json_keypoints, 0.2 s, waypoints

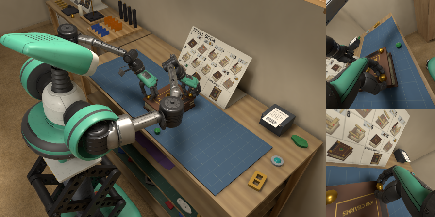R 632 -72 92, -1 -2 -100, 80 -60 0, 24, tips 15 28 124, 24 66 125, 6 68 125, -10 43 56, -22 42 51. L 455 50 93, 1 1 -100, -31 95 1, 24, tips 15 -28 124, 24 -67 125, 6 -67 125, -10 -43 56, -22 -42 51. Base. Camera -193 -859 1081, 46 56 -70, 77 -63 0
{"right": {"points": [633.6, -69.8, 212.4, 614.4, -58.4, 92.5, 649.6, -84.8, 92.4], "thumb": [15.3, 27.8, 124.2], "index": [23.8, 65.6, 125.0], "middle": [5.7, 68.0, 125.4], "ring": [-10.3, 43.1, 55.8], "little": [-21.8, 41.5, 51.2]}, "left": {"points": [454.1, 48.2, 212.5, 448.1, 70.4, 92.8, 461.8, 29.0, 92.3], "thumb": [15.0, -28.3, 124.4], "index": [24.1, -66.7, 124.9], "middle": [5.5, -67.1, 125.0], "ring": [-10.0, -43.2, 55.8], "little": [-21.8, -41.8, 50.9]}, "base": [0.0, 0.0, 0.000]}

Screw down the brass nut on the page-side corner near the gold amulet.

{"right": {"points": [633.0, -69.7, 212.2, 610.3, -65.0, 92.4, 652.3, -78.0, 92.0], "thumb": [15.4, 27.4, 124.2], "index": [23.7, 65.4, 125.0], "middle": [5.8, 67.7, 125.2], "ring": [-10.6, 42.6, 56.3], "little": [-21.1, 41.0, 51.5]}, "left": {"points": [453.4, 46.9, 213.0, 440.7, 65.7, 93.2, 467.4, 31.1, 92.9], "thumb": [15.1, -28.1, 124.5], "index": [24.1, -66.1, 124.8], "ring": [-10.3, -42.6, 56.1], "little": [-21.4, -41.4, 51.2]}}
